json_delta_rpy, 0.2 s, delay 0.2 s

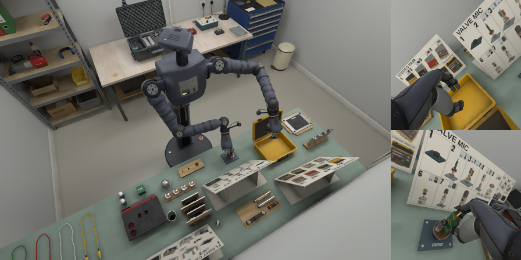R 470 129 907, 16 6 -99, 91 -40 12, 9, tips 14 37 122, 24 59 125, 7 63 125, -10 43 56, -22 42 51. L 540 401 1013, 0 0 -100, -98 19 0, 30, tips 15 -24 124, 23 -69 125, 6 -69 125, -10 -40 66, -21 -39 60. Base. Camera 972 -372 2153, -51 24 -82, 46 89 -3

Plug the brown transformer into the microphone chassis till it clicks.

{"right": {"position": {"x": -0.1, "y": -0.2, "z": -1.2}, "grip": 0.00, "thumb": {"thumb_x": 1.5, "thumb_y": 1.0, "thumb_z": -0.1}}}
